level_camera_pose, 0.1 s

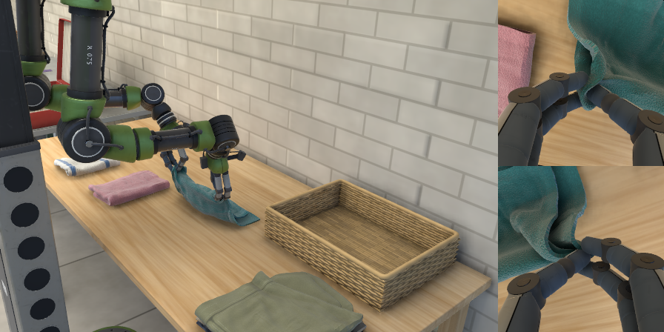R -71 655 1265, 8 99 7, 41 3 -91, 0, tips 0 0 143, 12 9 145, -12 0 145. L -228 655 1464, 5 100 5, 80 -1 -60, 0, tips 0 13 144, 12 -1 145, -12 -2 146. Base. Camera 777, 1 41 91, 100 -2 0
R482664566508599507541503409000t500500500i500500500m500500500 L443664616505600505580499440000t500500500i500500500m500500500 B500500500

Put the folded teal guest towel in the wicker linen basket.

R479668562509599507543502410000t500521486i500482491m500482490 L439668612505600504578499437000t500475487i500518490m500519489
